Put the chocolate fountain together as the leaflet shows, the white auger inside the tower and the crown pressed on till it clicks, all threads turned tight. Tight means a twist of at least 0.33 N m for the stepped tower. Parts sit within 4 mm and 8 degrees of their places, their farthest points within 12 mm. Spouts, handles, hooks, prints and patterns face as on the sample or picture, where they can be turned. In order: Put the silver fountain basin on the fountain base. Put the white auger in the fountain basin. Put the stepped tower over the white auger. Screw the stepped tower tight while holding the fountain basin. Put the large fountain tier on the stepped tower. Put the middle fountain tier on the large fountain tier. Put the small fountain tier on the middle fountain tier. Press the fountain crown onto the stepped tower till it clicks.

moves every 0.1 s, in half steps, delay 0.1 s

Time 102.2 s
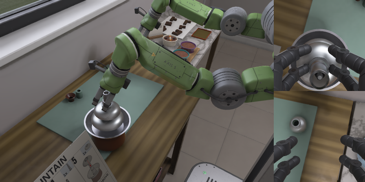C541 R511641520457590512527500596066t518458647i518541646m482541646r482459646e608596481 L480638398464593510527500596025t518521647i518480646m482477647r482523647e574607382

L504498501r500468486
Ri500499500m500499500r500501500 L504498501t500501500i500499500m500531486r500469486
R516492498499502498500t500502500i500498500m500498500r500502500 Lt500506500i500493500m500526488r500474488
R536484496499506496500t500506500i500492500m500492500r500509500 Lt500512500i500488500m500520490r500480490
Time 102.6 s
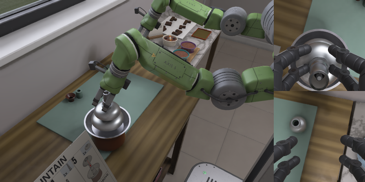C541 R512641519458590512528500596065t518459647i518540646m482541646r482459646e608596481 L480638398464593510527500596028t518522647i518478646m482477647r482523647e574607382

R562472492496514493500t500503500i500498500m500497500r500503500 Lt500516499i500484500m500512492r500488492
R584464490495520489500t500505500i500494500m500494500r500506500 Lt500515500i500484500m500506495r500494495
R582462490497520488500t500499500i500502500m500502500r500498500 Lm500503497r500497497
R566470493497516490500t500499500m500502500e526500489 Lm500500498r500500498
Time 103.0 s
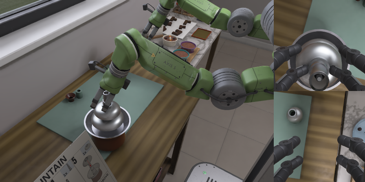C541 R526635518464592514538500592056t518464647i518535646m482535647r482465646e616596477 L480638398464593510527500596064t518540647i518460647m482475644r482524644e574607382

R542482495e511506495 L504488499i500498500m500497500r500503500
R518492497499504496500i500501500 L504474499m500494501r500506501
L490462509500504500500m500491502r500509502
R502500499 L472462526500510500500m500488503r500513503
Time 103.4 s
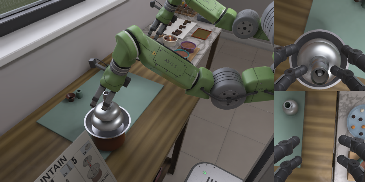C541 R531632517468593515542500591060t518462647i518538646m482538646r482462646e618597477 L479634399464593510528500596067t518541647i518459647m482470644r482530644e572605382

L461472554500516500500m500489502r500511502
L462488583500518500500r500508501
L472504603502518501500
L482516612503518503500
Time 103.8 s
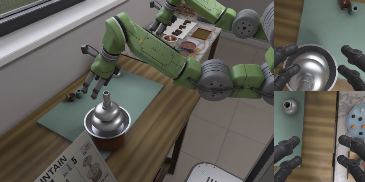C541 R531633517468593515542500591060t518462647i518538646m482538646r482462646e618597476 L471631414466593515539500592067t518541647i518459647m482459646r482541646e562601387

L493524614503518503500
L501528612503516503500
L509532609503514503500
L513536610501514504500
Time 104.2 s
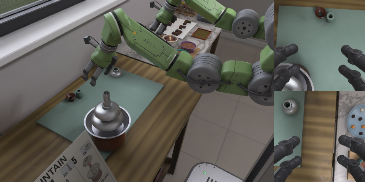C541 R531633517468593515542500591060t518462647i518538646m482538646r482462646e618597476 L470637437467592520549499587067t518541647i518459647m482459646r482541646e559602395

L517538609503514503500
L519540609502514501500
L523540608503512503500
L525540607503512503500
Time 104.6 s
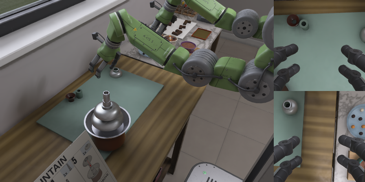C541 R531633517468593515542500591060t518462647i518538646m482538646r482462646e618597476 L473645460468592523557500582067t518541647i518459647m482459646r482541646e558602404

L528544604503512503500
L527544602503512503500
L529548602503512503500
L529548602503512503500
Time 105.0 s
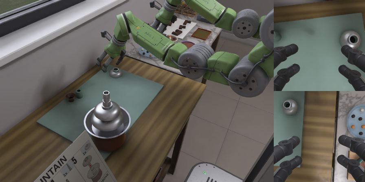C541 R531633517468593515542500591060t518462647i518538646m482538646r482462646e618597476 L478654482468591527564500577067t518541647i518459647m482459646r482541646e557602414

L528552598503512503500
L525554593503512503500
L518550576503510503500
L510542551503508503500
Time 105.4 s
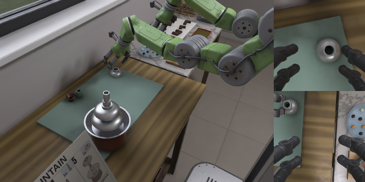C541 R531633517468593515542500591060t518462647i518538646m482538646r482462646e619597476 L483665501469590530570500571067t518541647i518459647m482459646r482541646e554600425

L505528526
L502514508502502501500
hold
R501498498
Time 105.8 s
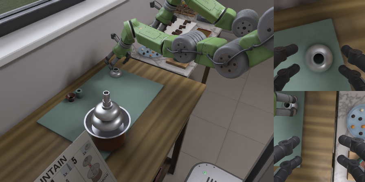C541 R531633517468593515542500591060t518462647i518538646m482538646r482462646e619597476 L483669505469590531572500570067t518541647i518459647m482459646r482541646e553599428

L503498495
hold
hold
R501500498
hold
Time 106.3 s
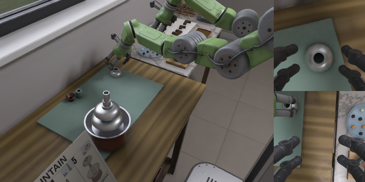C541 R531633517468594515542500591060t518462647i518538646m482538646r482462646e618597476 L483669505469590532572500570067t518541647i518459647m482459646r482541646e554599428

hold
L499500498t500499500i500501500m500501500r500499500
L495516503t500494500i500506500m500506500r500494500
L490532509t500488500i500512500m500512500r500488500
R501498498 L489538511t500488500i500512500m500512500r500488500
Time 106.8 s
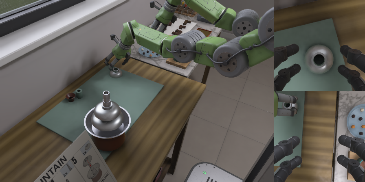C541 R531633517468593515542500591060t518462647i518538646m482538646r482462646e618597476 L482672506469590532571500570056t518535647i518464647m482464646r482536646e552598430

L490530509t500488500i500512500m500512500r500488500
L495516503t500487500i500512500m500512500r500488500
Lt500494500i500511500m500511500r500489500
R503498497 Lt500494500i500505500m500501500r500500501
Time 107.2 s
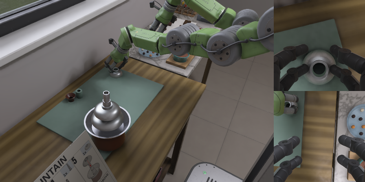C541 R531633517468594515542500591060t518462647i518538646m482538646r482462646e619597476 L480677508469590532572500570026t518521647i518478647m482477647r482523647e548595433

Lt500498499m500502499r500498499
Lt500493497i500507497m500509497r500491497
L503498497t500488495i500516494m500518494r500482494
L503490497t500484494i500523490m500526490r500475490
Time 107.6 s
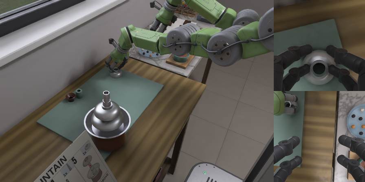C541 R531633517468593515542500591060t518462647i518538646m482538646r482462646e618597476 L480677508469590532572500570010t518513644i518487644m482479646r482521646e549595433

L503480497t500487494i500519491m500527488r500473488
L501466498t500510504i500488505m500503500r500497500e506504492
L503458497i500487506m500503501r500496501e506504492
L503468495r500495501
